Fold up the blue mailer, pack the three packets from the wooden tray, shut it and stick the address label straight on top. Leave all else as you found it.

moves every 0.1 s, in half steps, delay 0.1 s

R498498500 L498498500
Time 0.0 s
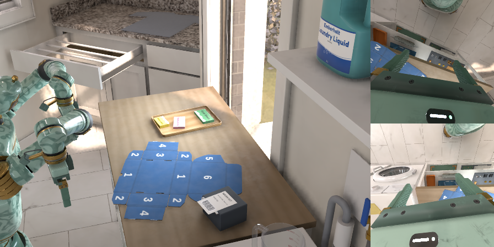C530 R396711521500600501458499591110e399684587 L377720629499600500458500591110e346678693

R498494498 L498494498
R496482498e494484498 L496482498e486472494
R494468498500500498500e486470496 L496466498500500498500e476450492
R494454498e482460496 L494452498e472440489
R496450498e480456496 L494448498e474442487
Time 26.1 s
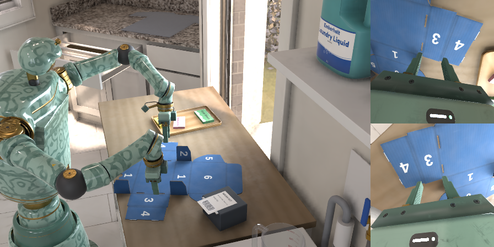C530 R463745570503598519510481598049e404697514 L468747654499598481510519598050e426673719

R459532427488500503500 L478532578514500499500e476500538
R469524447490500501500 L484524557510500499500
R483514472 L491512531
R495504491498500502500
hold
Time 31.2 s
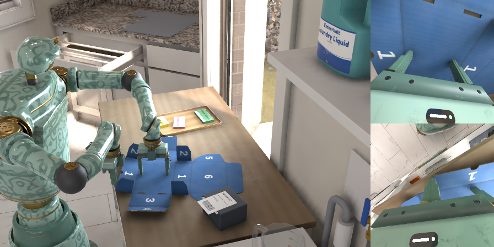C530 R424749587499600500510500600000e407692516 L457764614498599490600501491094e435691686

R559484496 L498526500
R561496494
R563506494
R561518494
R551522493
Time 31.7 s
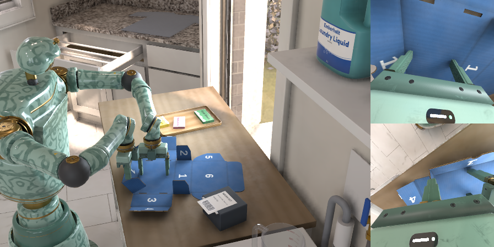C530 R438744587500600500510500600000e409689519 L457764614499599490600500491094e435691686

R523496496
R498468496
R521450488500500496500e500476498
R558452484500500496500
R588476485499500494500 L498526500
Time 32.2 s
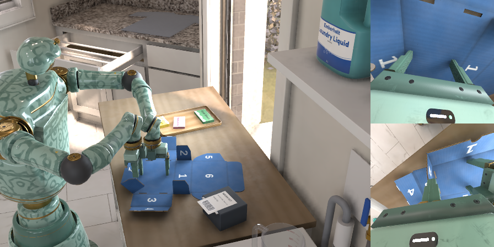C530 R445740585501600500510500600000e410687520 L457764614499599490600501491094e435691686

R602498486499500492500
R606508487499500490500
R608510487499500490500
R610510489497498488500
R608512489497498488500
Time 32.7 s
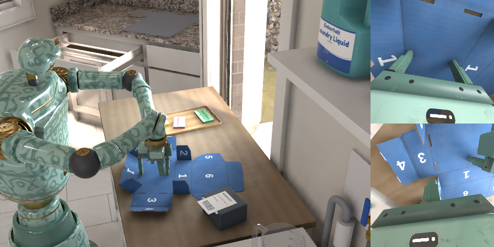C530 R471737581507600500510500600000e416688530 L457764614499599490600501491094e436691687

R604518491499500488500
R595526492499500490500
R561542496499500492500
R528550503
R510534501
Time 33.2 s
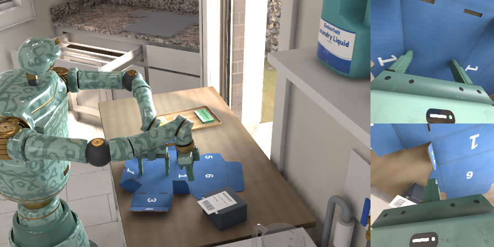C530 R495744580514599499509500600000e422693550 L457764614499599490600501491094e436691686

hold
hold
R502502500
hold
hold
R504502500
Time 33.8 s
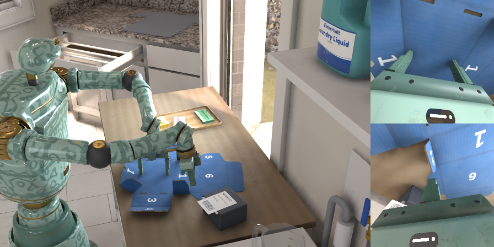C530 R496748580516599499509500600000e422695551 L457764614499599490600501491094e436691686

hold
hold
R502502498
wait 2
R512502505500496502500
R519506512500492502500
